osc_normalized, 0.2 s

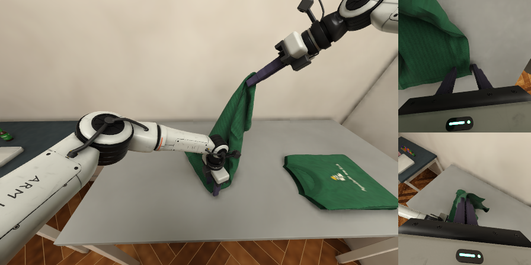R 636 -185 1228, 44 55 -71, 58 -78 -24, 3. L 475 -60 815, 1 0 -100, -91 -41 0, 50. Base. Head 0 38. Camera 156 0 1378, 79 0 -62, 0 -100 0

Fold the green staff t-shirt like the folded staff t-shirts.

[0.000, 0.000, 0.000, 0.000, 0.000, 0.000, 0.99, 0.001, 0.000, -0.004, 0.000, 0.000, 0.000, 0.31, 0.000, 0.000, 0.000, 0.000, 0.000]
